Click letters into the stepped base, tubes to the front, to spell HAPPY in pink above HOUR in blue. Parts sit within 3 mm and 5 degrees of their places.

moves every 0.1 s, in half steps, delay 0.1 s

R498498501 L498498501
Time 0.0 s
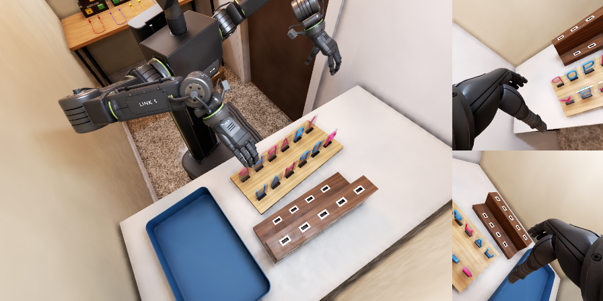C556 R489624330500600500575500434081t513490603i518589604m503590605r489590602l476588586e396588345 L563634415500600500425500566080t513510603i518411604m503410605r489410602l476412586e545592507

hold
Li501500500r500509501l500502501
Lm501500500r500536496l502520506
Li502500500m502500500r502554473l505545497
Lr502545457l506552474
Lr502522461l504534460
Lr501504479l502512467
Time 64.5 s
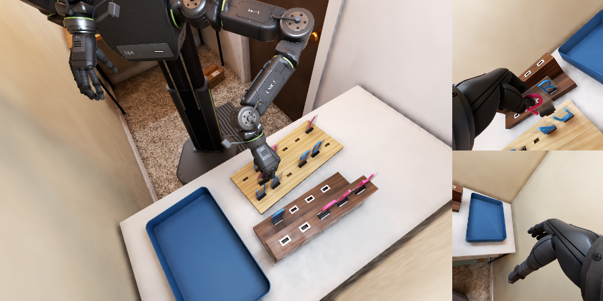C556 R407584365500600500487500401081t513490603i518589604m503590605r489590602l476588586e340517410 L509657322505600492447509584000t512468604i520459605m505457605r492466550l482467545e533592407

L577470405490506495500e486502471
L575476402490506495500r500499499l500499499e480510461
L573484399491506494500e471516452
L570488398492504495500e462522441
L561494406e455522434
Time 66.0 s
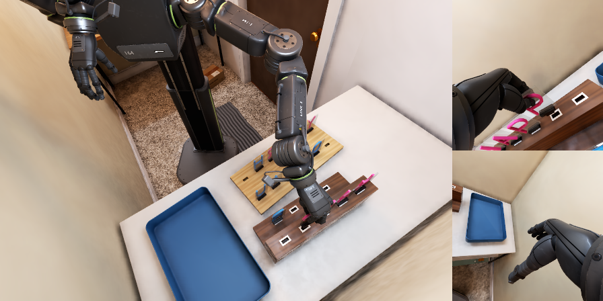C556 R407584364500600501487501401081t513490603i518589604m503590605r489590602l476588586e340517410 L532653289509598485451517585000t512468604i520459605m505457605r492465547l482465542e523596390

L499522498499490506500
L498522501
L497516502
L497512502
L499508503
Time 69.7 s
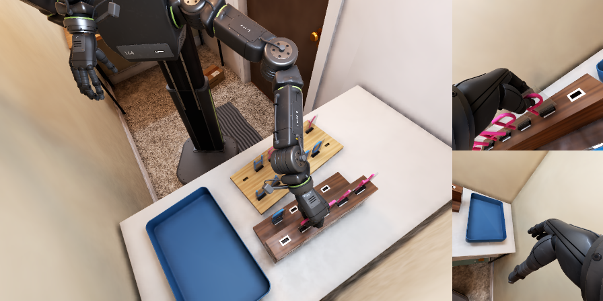C556 R407584365500600500487500401081t513490603i518589604m503590605r489590602l476588586e339517410 L532661289507599484446517583000t513470604i522458606m507456606r491464547l482465542e520601388

Lt499501499i498498500m499498500
L495498503t500501499i499498500m499498499
L494494506t500501500i500497500m500498500
L497470507t501507501i499488500m500491500r500501503l500501502
L498448511t501512501i500484500m500486500l500501504
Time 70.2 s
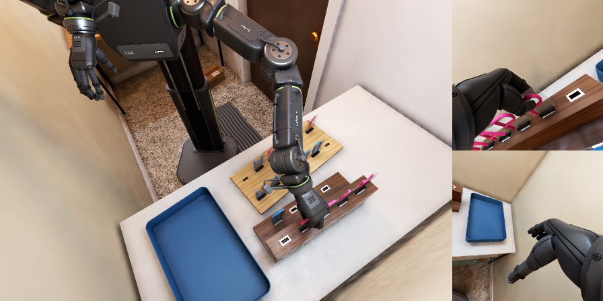C556 R407584364500600501487501401081t513490603i518589604m503590605r489590602l476588586e340517410 L532661289507599485446517583007t512472603i521453606m506452605r491464547l482465543e520600389

L499440539t501516501i500482500m499483500r500502506l500501503
L500452574i499487500m499487500l501501505e555458560
L507478607503498501500t500506500r500500503
L515500623505498504500m500497500r500500503
L522516631508498505500
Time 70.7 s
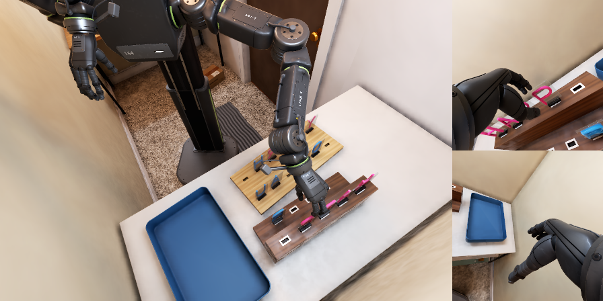C556 R407584365500600501487501401081t513490603i518589604m503590605r489590602l476588586e340517410 L533653304507599485446516582040t513487604i520434606m505435605r491466554l482467549e531592402

L528522632508498505500l500500501
L529526631508498505500r500500501l500500501
L532528631507498503500
L534528630509498503500
L537530631
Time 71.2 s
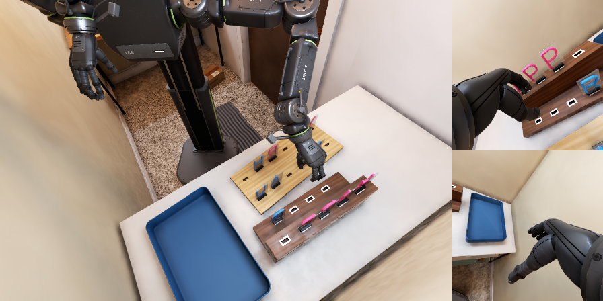C556 R407584365500600501487501401081t513490603i518589604m503590605r489590602l476588586e339517410 L540659333505599490444511582040t513487604i519434606m505434605r491466555l482467550e539583421

L537530631509498503500
L538530630508498505500
L539530627508498505500
L539530627508498505500
L541532626507498503500
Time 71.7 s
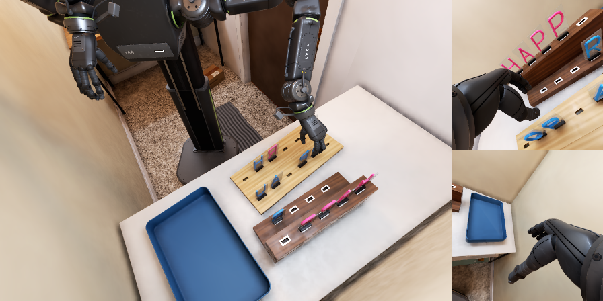C556 R407584365500600501487501401081t513490603i518589604m503590605r489590602l476588586e339517410 L548665357502600494443506582040t513487604i519434606m505434605r491466555l482467550e540571434

L541532626507498503500e496476553
L542532625507498503500e495484555
L542532625507498503500e494492561
L545534626e492502569
L543534622e490514573
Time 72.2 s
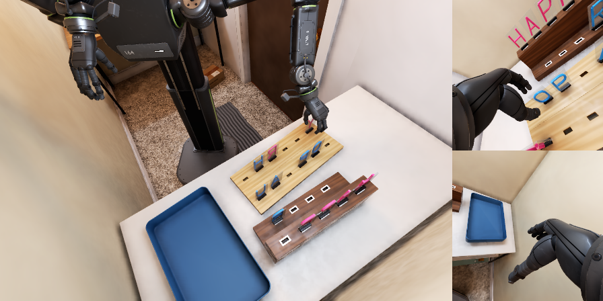C556 R407584365500600501487501401081t513490603i518589604m503590605r489590602l476588586e340517410 L558673386500600498442501581040t513487604i519434606m505434605r491466555l482467550e539568447

L538536611503500501500e489524571
L531534592
L517524560
hold
hold
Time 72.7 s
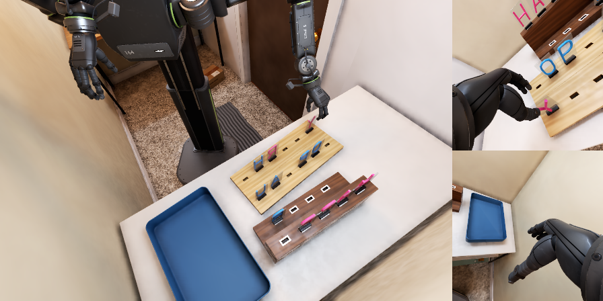C556 R407584365500600500487500401081t513490603i518589604m503590605r489590602l476588586e339517410 L563678401500600499442501581040t513487604i519434606m505434605r491466555l482467550e536573459

hold
hold
hold
hold
L498518501t500497500i500504500m500503500
L498536501t500495500i500506500m500505500
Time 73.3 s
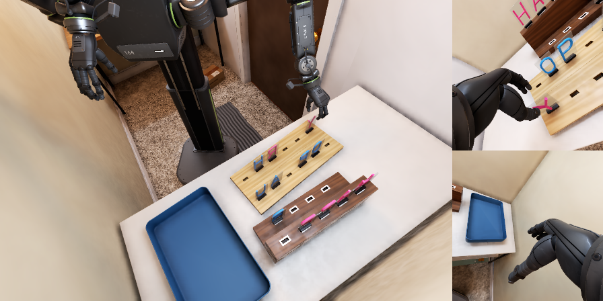C556 R407584365500600500487500401081t513490603i518589604m503590605r489590602l476588586e340517410 L563679401500600500442500581040t513487604i519434606m505434605r491466555l482467550e537573459

L497550499m500505500
L498548501t500496500i500506500m500505500
L498534501t500496500i500506500m500505500
L498520501i500506500m500505500
Lt500497500i500507500m500505500
